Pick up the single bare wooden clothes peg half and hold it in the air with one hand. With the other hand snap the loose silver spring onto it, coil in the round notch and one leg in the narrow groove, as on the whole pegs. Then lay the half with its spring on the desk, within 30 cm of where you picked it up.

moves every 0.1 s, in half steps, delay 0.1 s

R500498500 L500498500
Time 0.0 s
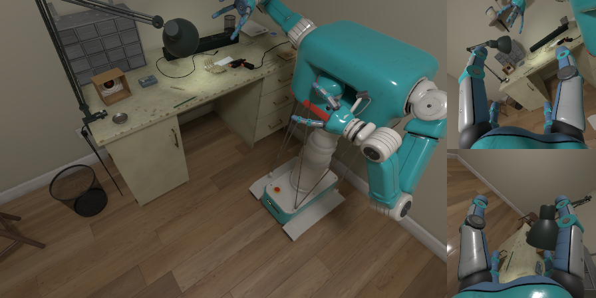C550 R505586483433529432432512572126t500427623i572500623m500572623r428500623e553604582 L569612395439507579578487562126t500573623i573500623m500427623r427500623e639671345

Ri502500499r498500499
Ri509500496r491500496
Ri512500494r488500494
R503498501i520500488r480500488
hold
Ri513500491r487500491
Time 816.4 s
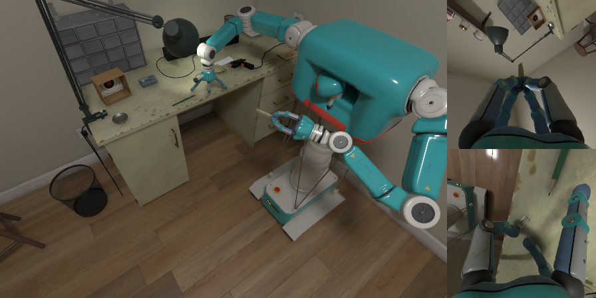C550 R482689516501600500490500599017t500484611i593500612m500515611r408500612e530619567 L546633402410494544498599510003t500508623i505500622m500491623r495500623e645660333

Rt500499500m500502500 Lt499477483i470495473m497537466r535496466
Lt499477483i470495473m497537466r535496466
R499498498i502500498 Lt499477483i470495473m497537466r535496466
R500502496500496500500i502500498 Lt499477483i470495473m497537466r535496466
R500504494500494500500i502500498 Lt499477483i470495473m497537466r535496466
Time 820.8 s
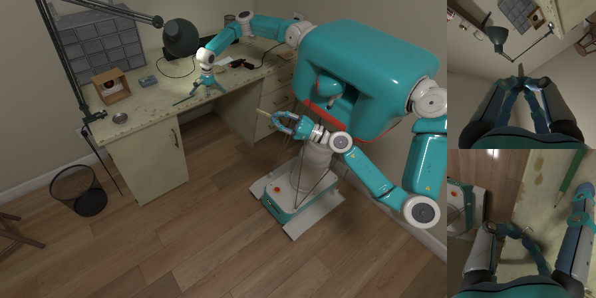C550 R480694514501600500486500599007t500490610i593500611m500510611r412500615e529624566 L546633402410494544498599510003t500508623i505500622m500491623r495500623e645660333

Ri495500504r506500503 Lt499477482i470495473m497537466r535496466
Lt499477482i470495473m497537466r535496466
Lt499477483i470495473m497537466r535496466
Lt499477483i470495473m497537466r535496466
Lt499477483i470495473m497537466r535496466
Lt499477483i470495473m497537466r535496466
Lt499477483i470495473m497537466r535496466
Lt499477483i470495473m497537466r535496466
Lt499477483i470495473m497537466r535496466
Lt499477483i470495473m497537466r535496466
Lt499477483i470495473m497537466r535496466
R500496500500500500500t500504498i495500504m500493496r501500501 Lt499477483i470495473m497537466r535496466
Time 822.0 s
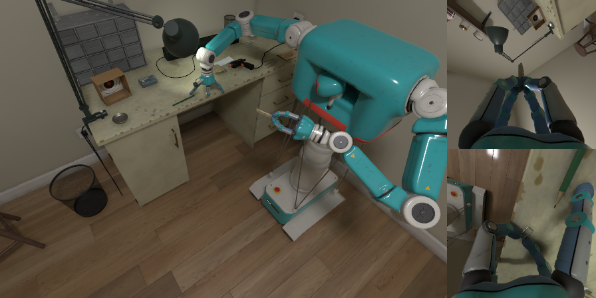C550 R480694514500600500486500599007t500490610i593500611m500510611r420500620e529624566 L546633402410494544498599510003t500508622i505500622m500491623r495500623e645660333

R503492501m500492495r502500502 Lt499477483i470495473m497537466r535496466
R503486503501500497500i495500504r503500502 Lt499477483i470495473m497537466r535496466
R500480504t500505497i494500504 Lt499477483i470495473m497537466r535496466
R494476507 Lt499477483i470495473m497537466r535496466
R493474511 Lt499477483i470495473m497537466r535496466
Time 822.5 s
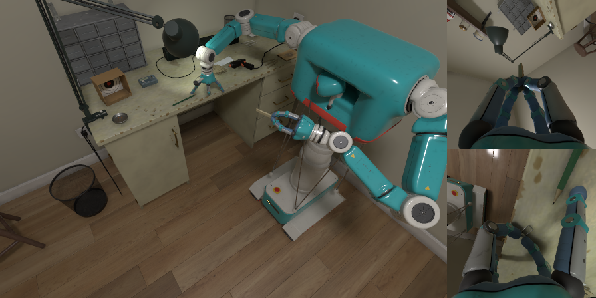C550 R481691514501600500486500599006t500490611i588500616m500509611r422500621e529622566 L546633402410494544498599510003t500508622i505500622m500491623r495500623e645660333

R492476514i496500502r501500500 Lt499477483i470495473m497537466r535496466
R495486508i495500503 Lt499477483i470495473m497537466r535496466
R499494503 Lt499477483i470495473m497537466r535496466
Ri496500502r501500500 Lt499477483i470495473m497537466r535496466
Lt499477483i470495473m497537466r535496466
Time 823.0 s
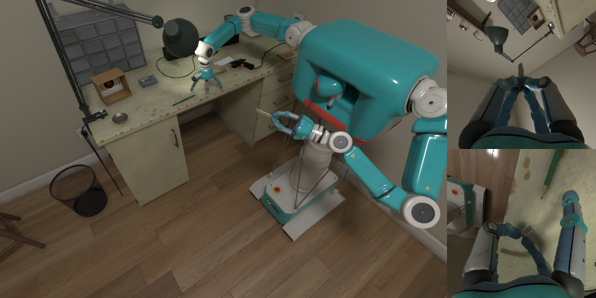C550 R479687516501600500486500599006t500490611i580500620m500509611r424500622e529619567 L546633402410494544498599510003t500508622i505500622m500491623r495500623e645660333

Lt499477483i470495473m497537466r535496466
Ri498500501 Lt499477483i470495473m497537466r535496466
R500496500500490500500 Lt499477483i470495473m497537466r535496466
R501496504498458501500 L500496500t499477483i470495473m497537466r535496466
R502494506498426501500 L499496496t499477483i470495473m497537466r535496466
R504494505498412501500 L495496493498500501500t499477483i470495473m497537466r535496466
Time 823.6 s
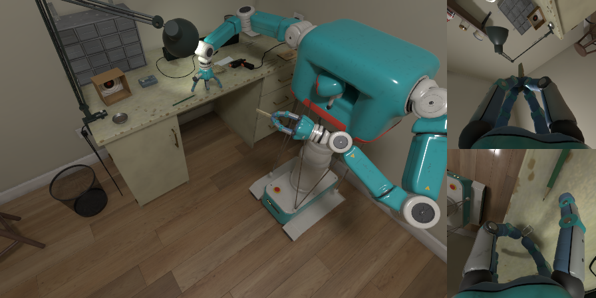C550 R479687517501600500465500594006t500490611i577500621m500509611r425500622e529618567 L546633402410494544498599510003t500508622i505500622m500491623r495500623e645659333

R504494505499410498500 L493496492t499477483i470495473m497537466r535496466
R503494508499410498500 L490496491499498503500t499477483i470495473m497537466r535496466
R500494506499410498500 L489494487499498503500t499477483i470495473m497537466r535496466
R502494506500410500500 L488492485497498503500t499477483i470495473m497537466r535496466
R502494506500410500500 L486492484t499477483i470495473m497537466r535496466
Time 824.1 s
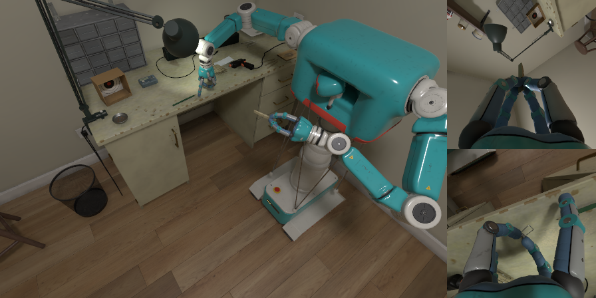C550 R479686518501600500406501535006t500490611i577500622m500509611r425500622e530615568 L543632399410493543496600508003t500508622i505500622m500491623r495500623e644658332

R502494506499410498500 L486494484497498503500t499477483i470495473m497537466r535496466
R502494506499410498500 L485492482497498503500t499477483i470495473m497537466r535496466
R503494508499410498500 L484492480497498503500t499477483i470495473m497537466r535496466
R503492508500410500500 L482492481497498503500t499477483i470495473m497537466r535496466
R502492506500410500500 L482494481497498503500t499477484i470495473m497537466r535496466
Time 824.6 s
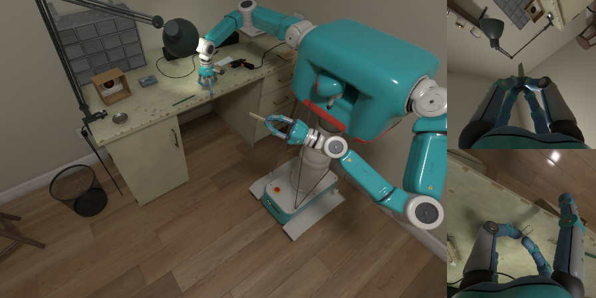C550 R480685520501600500412501453006t500490611i577500622m500509611r425500622e531612568 L538631394409492542493600506003t500508622i505500622m500491623r495500623e642655330

R503494503497412499500 L484492480497498503500t499477484i470495473m497537466r535496466
R509492490492430495500 L484492480497498503500t499477483i470495473m497537466r535496466
R515486477487444488500 L483492483497500503500t499477483i470495473m497537466r535496466
R519482465479450484500 L485494482497500503500t499477483i470495473m497537466r535496466
R526480456474454482500 L486494484497498503500t499477483i470495473m497537466r535496466
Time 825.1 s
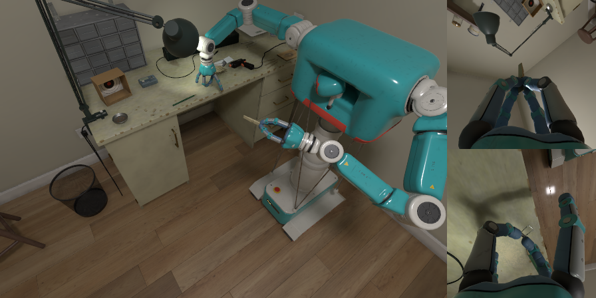C550 R482683518505600496457498410006t500490611i577500622m500509611r425500622e531611568 L534629389409490541491600503003t500508623i505500622m500491623r495500623e641653329

R532478448470456481500 L489494487t499477483i470495473m497537466r535496466
R537476437463456480500 L490494489499498503500t499477483i470495473m497537466r535496466
R544476422457460475500 L490496489t499477483i470495473m497537466r535496466
R552476409452464473500 L493496492498500501500t499477483i470495473m497537466r535496466
R556476403449468476500 L496496495498500501500t499477483i470495473m497537466r535496466
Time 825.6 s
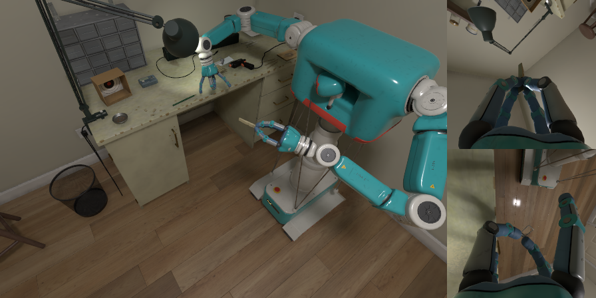C550 R491677501529591471495471404006t500490611i577500622m500509611r425500622e528621566 L530629385409489540488599501003t500508623i505500622m500491623r495500623e639651328

R557478400450472480500 L499496496t499477483i470495473m497537466r535496466
R554482399451476482500 L500496500t499477483i470495473m497537466r535496466
R551484396455480482500 Lt499477483i470495473m497537466r535496466
R550484394462490478500 Lt499477483i470495473m497537466r535496466
R549482395473502472500e493558445 Lt499477483i470495473m497537466r535496466
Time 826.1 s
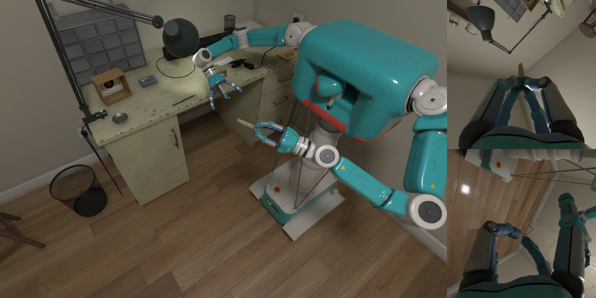C550 R508671469557560444508428431006t500490611i577500622m500509611r425500622e525644552 L529628384409489540488599500003t500508623i505500622m500491623r495500623e639650328

R546480394482510464500t500505496i499500500m500494496e491552440 Lt499477483i470495473m497537466r535496466
R542478393491512459500e490550433 Lt499477483i470495473m497537466r535496466
R535476393497512456500e490544427 Lt499477483i470495473m497537466r535496466
R530470391500512455500 Lt499477483i470495473m497537466r535496466
R524462391506512453500 Lt499477483i470495473m497537466r535496466
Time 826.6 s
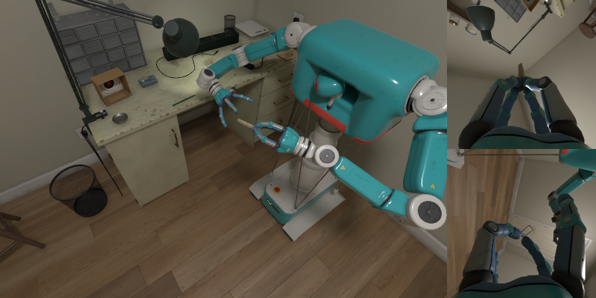C550 R519665438568529433474424441006t500490611i576500622m500510611r425500622e522657533 L529628384409489540488599500003t500508623i505500622m500491623r495500623e639650328

R514456393512510453500 Lt499477483i470495473m497537466r535496466
R498448396517508453500 Lt499477483i470495473m497537466r535496466
R486438403521506452500 Lt499477483i470495473m497537466r535496466
R474426412526506454500 Lt499477483i470495473m497537466r535496466
R462420425529506457500 Lt499477483i470495473m497537466r535496466
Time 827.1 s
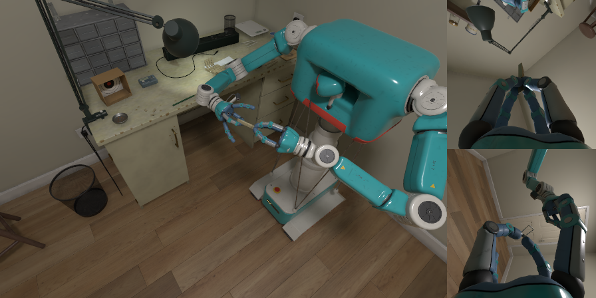C550 R519650410571507430440454434006t500491611i576500622m500510611r425500622e515655508 L529628384409489540488599500003t500508623i505500622m500491623r495500623e639650328

R455422442529504464500e468442435 Lt499477483i470495473m497537466r535496466
R454428457525502469500e472440446 Lt499477483i470495473m497537466r535496466
R462440471520502478500 Lt499477483i470495473m497537466r535496466
R476456481515502484500 Lt499477483i470495473m497537466r535496466
R500476483 Lt499477483i470495473m497537466r535496466
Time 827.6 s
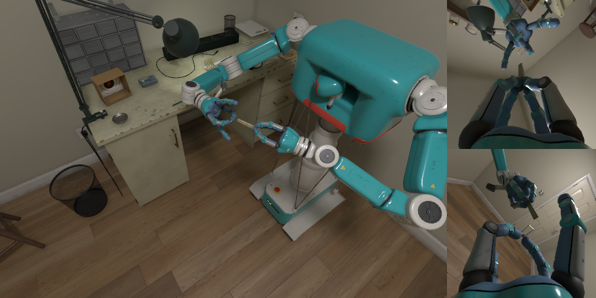C550 R507632397571502430430489429006t500491611i576500622m500510611r425500622e508642494 L529628384409489540488599500003t500508623i505500622m500491623r495500623e639650328

R522492484 Lt499477483i470495473m497537466r535496466
R520498491 Lt499477483i470495473m497537466r535496466
R508498499500500500500 Lt499477483i470495473m497537466r535496466
Lt499477483i470495473m497537466r535496466
Lt499477483i470495473m497537466r535496466
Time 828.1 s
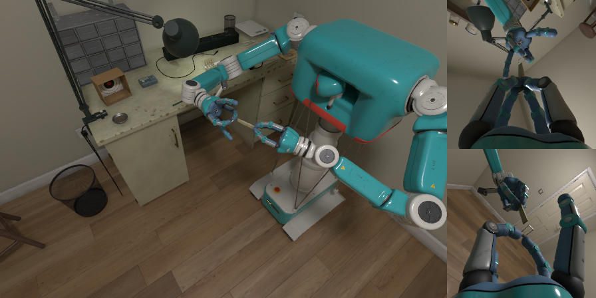C550 R510630394571502430430492429006t500491611i576500622m500510611r425500622e509642493 L529628384409489540488599500003t500508623i505500622m500491623r495500623e639650328

Lt499477483i470495473m497537466r535496466
Lt499477483i470495473m497537466r535496466
R503498501 Lt499477483i470495473m497537466r535496466
R506498500497498497500 Lt499477483i470495473m497537466r535496466
R512496498493496494500 Lt499477483i470495473m497537466r535496466
R514496497493496494500 Lt499477483i470495473m497537466r535496466
R514496497494496496500 Lt498477483i470495473m497537466r535496466
R509496497 Lt498477483i470495473m497537466r535496466
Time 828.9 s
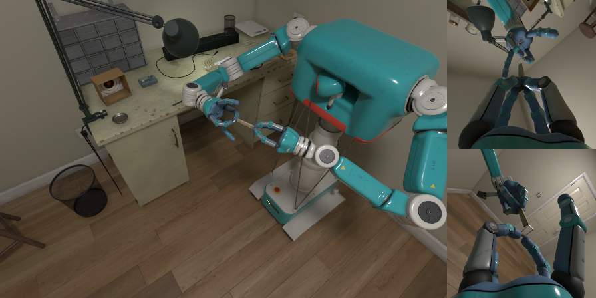C550 R512630393573496431431492428006t500491611i576500622m500510611r425500622e510644491 L529628384409489540488599500003t500508623i505500622m500491623r495500623e639650328

R508498497 Lt498477483i470495473m497537466r535496466
R508498497 Lt498477483i470495473m497537466r535496466
R508498497 Lt498477483i470495473m497537466r535496466
R508498497 Lt498477483i470495473m497537466r535496466
R509498497 Lt498477483i470495473m497537466r535496466
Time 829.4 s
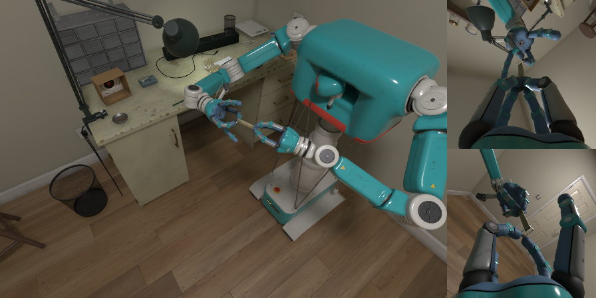C550 R514630392573495432432492427006t500491611i576500622m500510611r425500622e511645490 L529628384409489540488599500003t500508623i505500622m500491623r495500623e639650328

R509498497 Lt498477483i470495473m497537466r535496466
R509496497 Lt498477483i470495473m497537466r535496466
R509496497 Lt498477483i470495473m497537466r535496466
R511498496 Lt498477483i470495473m497537466r535496466
R511498496 Lt498477483i470495473m497537466r535496466
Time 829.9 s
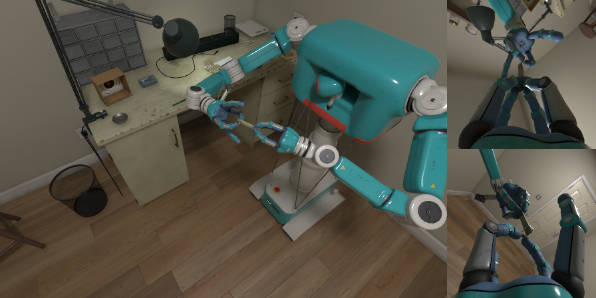C550 R515630391573495432432492427006t500491611i576500622m500510611r425500622e511645490 L529628384409489540488599500003t500508623i505500622m500491623r495500623e639650328

R511498496 Lt498477483i470495473m497537466r535496466
R511498494 Lt498477483i470495473m497537466r535496466
R512498493 Lt498477483i470495473m497537466r535496466
R513496495 Lt498477483i470495473m497537466r535496466
R511498496 Lt498477483i470495473m497537466r535496466
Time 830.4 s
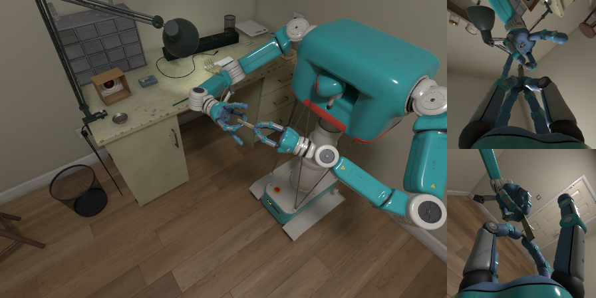C550 R519630389573495432432492427006t500491611i576500622m500510611r425500622e512646489 L529628384409489540488599500003t500508623i505500622m500491623r495500623e639650328

R509498497500502500500 Lt498477483i470495473m497537466r535496466
R509496497499506498500 Lt498477483i470495473m497537466r535496466
R508496497497508499500 Lt498477483i470496473m497537466r535496466
R506496498498506501500 Lt498477483i470496473m497537466r535496466
R506498498500506500500 Lt498477483i470496473m497537466r535496466
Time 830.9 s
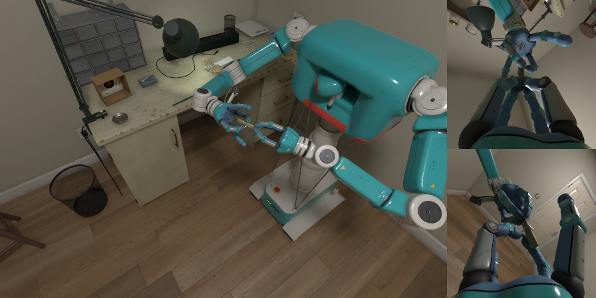C550 R520630388571494429429492430006t500491611i576500622m500510611r425500622e513648490 L529628384409489540488599500003t500508623i505500622m500491623r495500623e639650328

R508498499500506500500 Lt498477483i470496473m497537466r535496466
Lt498477483i470496473m497537466r535496466
Re495496504 Lt498477483i470496473m497537466r535496466
Lt498477483i470496473m497537466r535496466
Lt498477483i470496473m497537466r535496466
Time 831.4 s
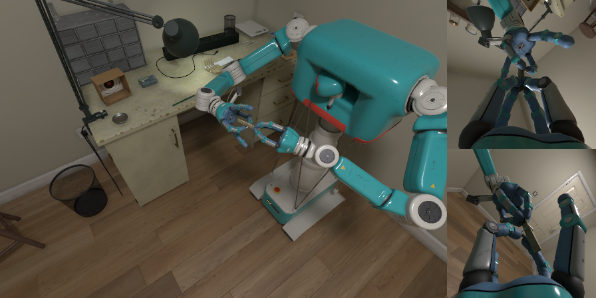C550 R521630387568494427427492432006t500491611i576500622m500510611r425500622e512649492 L529629384409489540488599500003t500508623i505500622m500491623r495500623e639650328

Lt498477483i470496473m497537466r535496466
Lt498477483i470496473m497537466r535496466
Lt498477483i470496473m497536466r535496466
Lt498477483i470496473m497536466r535496466
R503498501500502500500 Lt498477483i470496473m497536466r535496466
R504498500500510500500 Lt498477483i470496473m497537466r535496466
R506498500497518499500 Lt498477483i470496473m497536466r535496466
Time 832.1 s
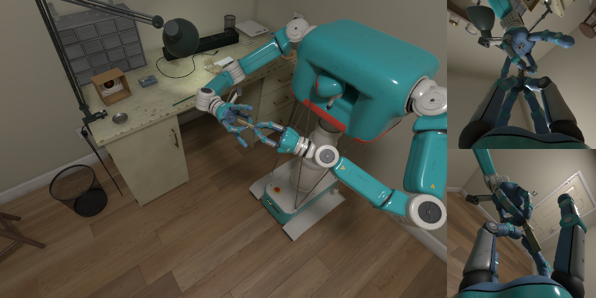C550 R522630387566494425425492435006t500491611i576500622m500510611r425500622e512649493 L529628384409489540488599500003t500508623i505500622m500491623r495500623e639650328

R508498499497522499500 Lt498477483i470496473m497536466r535496466
R510496498499526498500 Lt498477483i470496473m497536466r535496466
R508498499499532498500 Lt498477483i470496473m497536466r535496466
R506500500497536499500 Lt498477483i470496473m497536466r535496466
R506498500496534500500 Lt498477483i470496473m497536466r535496466
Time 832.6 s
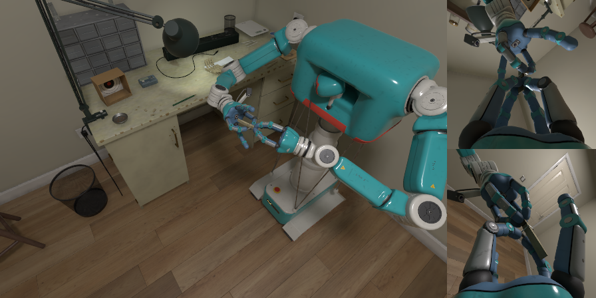C550 R523630386546492411411492455006t500491611i576500622m500510611r425500622e513653501 L529628384409489540488599500003t500508623i505500622m500491623r495500623e639650328

R506498500497526499500 Lt498477483i470496473m497536466r535496466
R503496501497514499500 Lt498477483i470496473m497536466r535496466
R501496502 Lt498477483i470496473m497536466r535496466
R501498502500502500500 Lt498477483i470496473m497536466r535496466
Lt498477483i470496473m497536466r535496466
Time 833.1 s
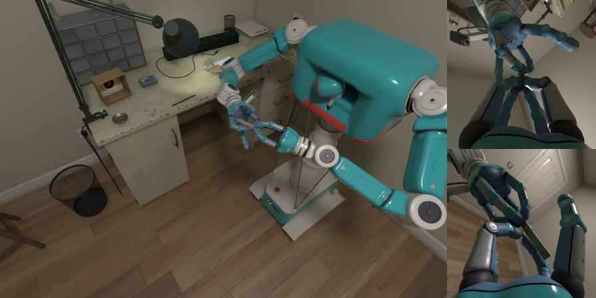C550 R523631386531490405405492470006t500491611i576500622m500510611r425500622e513652507 L529628384409489540488599500003t500508623i505500622m500491623r495500623e639650328

Lt498477483i470496473m497536466r535496466
Lt498477483i470496473m497536466r535496466
Rt500504497m500496497 Lt498477483i470496473m497536466r535496466
Rt500501499m500499499 Lt498477483i470496473m497536466r535496466
Rt500499500m500501500 Lt498477483i470496473m497536466r535496466
Rt500497500m500502500 Lt498477483i470496473m497536466r535496466
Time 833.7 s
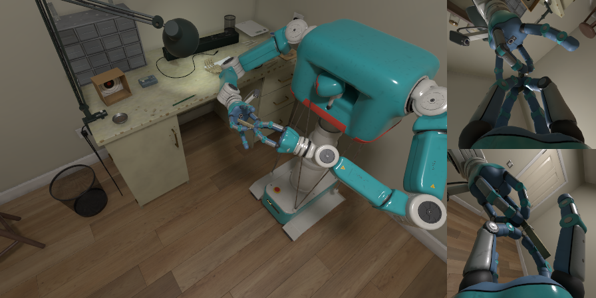C550 R523631386531490405405492470006t500491611i576500622m500510611r425500622e513652507 L529628384409489540488599500003t500508623i505500622m500491623r495500623e639650328

R502500499t500496500m500504500 Lt498477483i470496474m497536467r535496466
Rt500493500i509500496m500507500r491500496 Lt498477483i470496474m497536467r535496466
R501498502i514500492r488500494 Lt498477483i470496473m497536466r535496466
R500500504i513500492r485500492 Lt498477483i470496473m497536466r535496466
R500504504500502500500i509500493r488500492 Lt498477483i470496473m497536466r535496466
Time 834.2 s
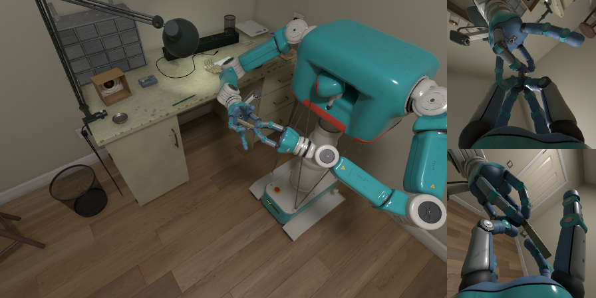C550 R523631386531490405405492470020t500483611i587500616m500516611r415500617e513653507 L529628384409489540488599500003t500508623i505500622m500491623r495500623e639650328

R499510503500504500500i509500493r490500493 Lt498477483i470496474m497536467r535496466
R500512504m500501500r495500496 Lt498477483i470496474m497536467r535496466
R500512506 L503498503t498477483i470496473m497536466r535496466
R502512510497498499500r497500497 L507498506t498477483i470496473m497536466r535496466
R507510512498492494500i501500499r497500498 L510498511502500499500t498477483i470496473m497536466r535496466
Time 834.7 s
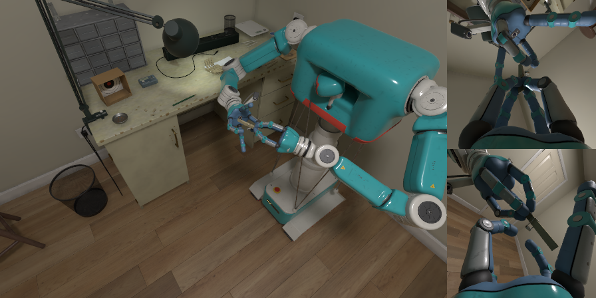C550 R522634387529490405404492472021t500483611i595500609m500518611r406500611e514655508 L529629384409489540488599500003t500508623i505500622m500491623r495500623e639650328

R511504517499486492500i501500499 L514500514504500499500t498477483i470496474m497536467r535496466
R515502522499482492500 L517502517504502499500t498477483i470496474m497536467r535496466
R516504526497478491500 L521504522504502499500t498477483i470496474m497536467r535496466
R517504528496476489500 L522504524505502496500t498477483i470496473m497536466r535496466
R516504526498478488500e511512500 L521502522505502496500t498477483i470496473m497536467r535496466
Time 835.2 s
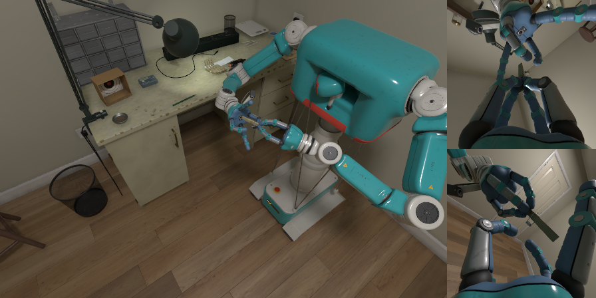C550 R526637393545484412411500455022t500483611i596500609m500518611r404500609e521663509 L534630390409489541490599504003t500508623i505500622m500491623r495500623e641655330

R515504522497480491500 L520502518t498477483i470496473m497536467r535496466
R511502517497484492500 L516500515502500499500t498477483i470496474m497536467r535496466
R509500512499490496500 L510500511502500499500t498477483i470496474m497536467r535496466
R505500509499494498500 L507498508t498477483i470496473m497536467r535496466
Lt498477483i470496473m496536467r535496466
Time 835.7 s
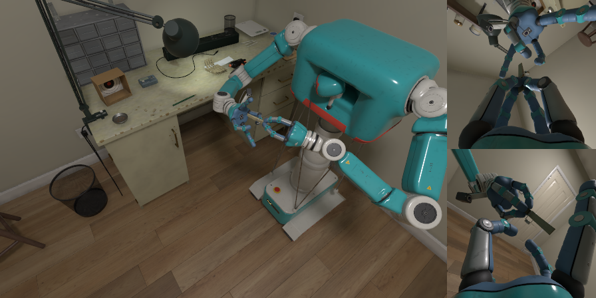C550 R529638398554480418417504444022t500483611i596500608m500518611r404500609e522664509 L538631393409490541492599506003t500508623i505500622m500491623r495500623e643657331

L501498502t498477483i470496473m496536467r535496466
Lt498477483i470496474m496536467r535496466
Lt498477483i470496474m496536467r535496466
Rt500499501m500501501 Lt498477483i470496473m496536467r535496466
Rt500492507m500508507 Lt498477483i470496473m496536467r535496466
Rt500477513m500525514 Lt498477483i470496473m496536467r535496466
Rt500457513m500543513 Lt498477483i470496473m496536467r535496466
Rt500455506m500543506 Lt498477483i470496473m496536467r535496466
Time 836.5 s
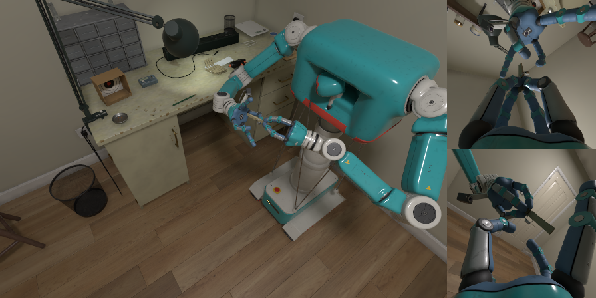C550 R529638398555480419418504444037t500475617i596500608m500525618r404500609e522665509 L538631393409490541492599506003t500508623i505500622m500491623r495500623e643657332

Rt500465500m500535499 Lt498477483i470496474m496536467r535496467
Rm500519497 Lt498477483i470496474m496536467r535496467
Lt498477483i470496473m496536467r535496466
Lt498477483i470496473m496536467r535496466
Rt500506500m500496500 L503496501502500499500t498477483i470496473m496536467r535496466
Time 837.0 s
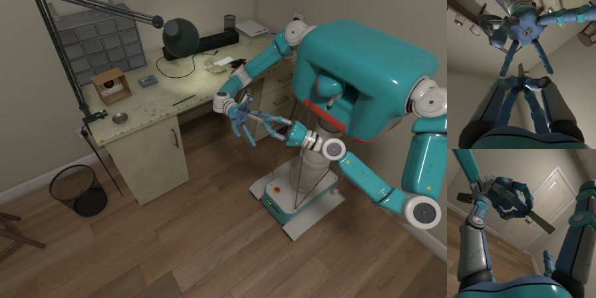C550 R529638398555480419418504444126t500427623i596500608m500572623r404500609e522665509 L538631393409490541492599506003t500508623i505500622m500491623r495500623e643657332

R503498501501498497500t500512500m500489500 Lt498477483i470496473m496536467r535496466
R505498502t500512500m500489500 L503498503t498477483i470496474m496536467r535496467
R505496502499498498500t500510499m500490499 Lt498477483i470496474m496536467r535496467
R503496503497496497500t500507499m500490499 L503498503t498477483i470496473m496536467r535496466
R503498503496494495500t500505500m500490500 L504498505502502499500t498477483i470496473m496536467r535496466
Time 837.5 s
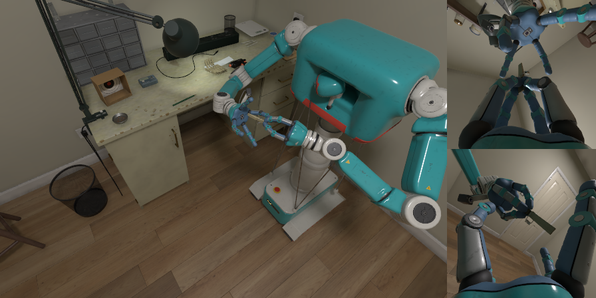C550 R529638398556479420419506442105t500441623i596500608m500559623r404500609e523665509 L538631394409490541492599507003t500508623i505500622m500491623r495500623e643658332

R504498505496492495500t500505500m500488500 L504498505t498477483i470496473m496536467r535496466
R504498505496490495500t500505500m500488500 L506498504t498477483i470496473m496536467r535496466
R506498504495488493500t500507500m500488500 L507500506t498477483i470496474m496536467r535496467
R508498504495486491500t500508500m500488500 L507500506501500497500t498477483i470496474m496536467r535496467
R506498504495486491500t500508500m500488500 L507498506t498477483i470496473m496536467r535496466
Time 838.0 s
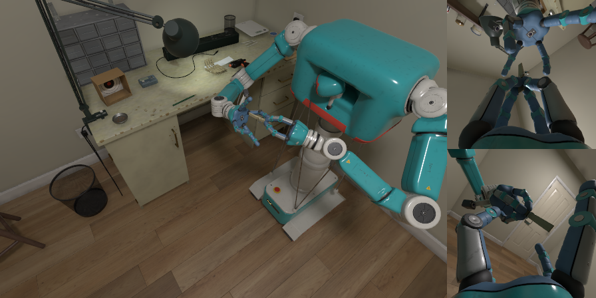C550 R531638399561472426425508435080t500450623i596500608m500543623r404500609e524667506 L539631395409490541493599508003t500508623i505500622m500491623r495500623e643658332

R507496506495486491500t500508500m500488500e513510478 L507498506t498477483i470496473m496536467r535496466
R508498505494486489500t500507500m500488500e520514473 L507500508t498477483i470496473m496536467r535496466
R508500505494484489500t500511500m500487500e516512475 L510500509502500499500t498477483i470496474m496536467r535496467
R508498505494484489500t500512500m500487500e513508476 L507498508t498477483i470496474m496536467r535496467
R507496506494484489500t500512500m500489500e516510473 L507498506t498477483i470496473m496536467r535496466
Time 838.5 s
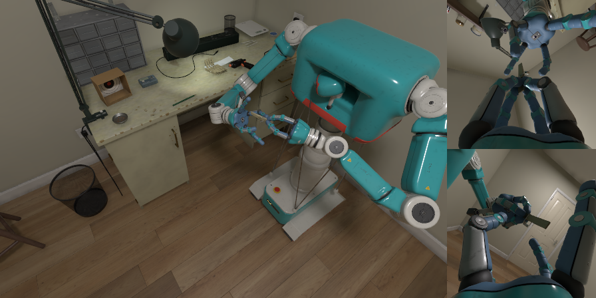C550 R533638401569461439437510423046t500465623i596500608m500524624r404500609e528670498 L541632397409491541494599510003t500508623i505500622m500491623r495500623e644660333

R508496505492484490500t500513500m500494500e521510471 L507498508502502499500t498477483i470496473m496536467r535496466
R508500505492486490500t500513500m500496500e517508472 L507500508t498477483i470496473m496536467r535496466
R507498506494486489500t500508500m500497499e519508472 L507500508t498477483i470496474m496536467r535496467
R508498505494484489500t500503498i499500501m500492497r501500501e521508471 L507500508502500499500t498477483i470496474m496536467r535496467
R508498505492484490500t500504500i501500500m500499500r499500500e517506472 L509498507t498477483i470496473m496536467r535496466
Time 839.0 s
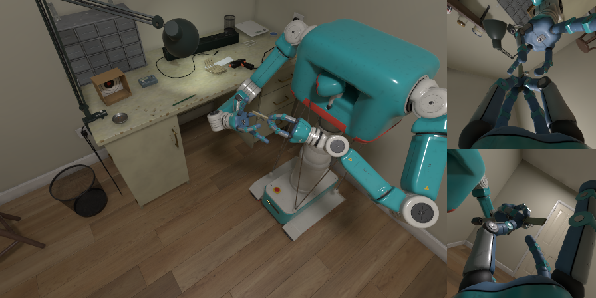C550 R534638402572451450449511415024t500480623i596500608m500517623r404500609e533672492 L542632398410491542495599511003t500508623i505500622m500491623r495500623e645661334

R508498505492486490500t500504499i500500501m500496499r501500500e519506472 L509498507t498477483i470496473m496536467r535496466
R508498505494486489500t500507498i496500503m500493497r503500503e521504471 L507498508t498477483i470496473m496536467r535496466
R508498505494484489500t500501500i499500500m500502500r500500499e516502473 L507500508502500499500t498477483i470496474m496536467r535496467
R508498505492484490500i501500499m500504501r497500497e511498477 L507500508t498477483i470496474m496536467r535496467
R508498504493486492500r497500497 L507498508t498477483i470496473m496536467r535496466
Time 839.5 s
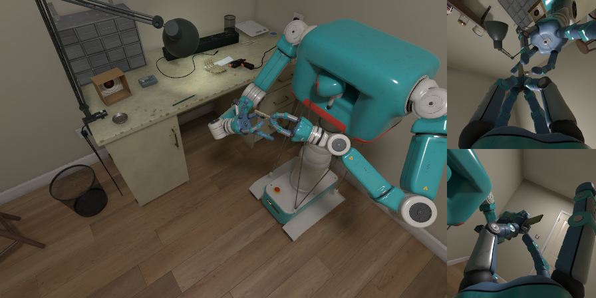C550 R536638404573440466464509407016t500484622i594500610m500513622r406500611e538673483 L544633400410491542495599513003t500508623i505500622m500491623r495500623e646663336

R508498505495486491500r498500498 L507498508502502499500t498477483i470496473m496536467r535496466
R508498505495488491500 L507500506t498477483i470496473m496536467r535496466
R506498504495490491500 L506500504t498477483i470496474m496536467r535496467
R505498502495490493500r498500498 L506498504499500498500t498477483i470496474m496536467r535496467
R505498502496492495500 L504498505t498477483i470496473m496536467r535496466
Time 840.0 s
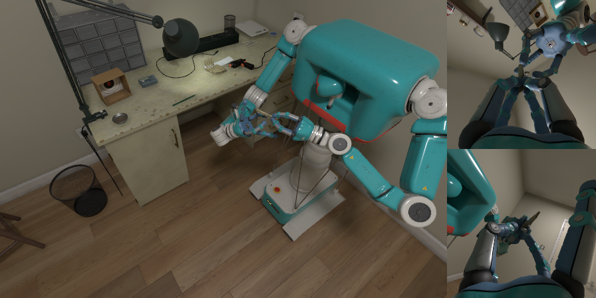C550 R538638405571433478475506403020t500483623i596500608m500517623r407500612e540672478 L546633402410491542496599513003t500508623i505500622m500491623r495500623e646663336

R505496502497494497500r498500498 L504498505t498477483i470496473m496536467r535496466
R505496502497494497500r498500498 L504498505t498477483i470496473m496536467r535496466
Rr496500496 Lt498477483i470496474m496536467r535496467
R503498501 Lt498477483i470496474m496536467r535496467
Lt498477483i470496473m496536467r535496466
